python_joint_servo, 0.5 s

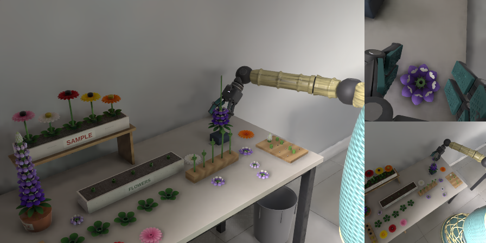R joints 79 26 101 61 119 71 -69, 947 -16 37, -8 70 -71, 99 11 0, 74. Torso joints 491. Camera -431 1015 863, 77 -46 -45, -52 -85 -2
arm.servo_j([1.376, 0.451, 1.771, 1.062, 2.084, 1.245, -1.205])
arm.gripper.move(0.074)
torso.move(0.491)

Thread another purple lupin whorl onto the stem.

arm.servo_j([1.369, 0.449, 1.770, 1.058, 2.083, 1.241, -1.211])
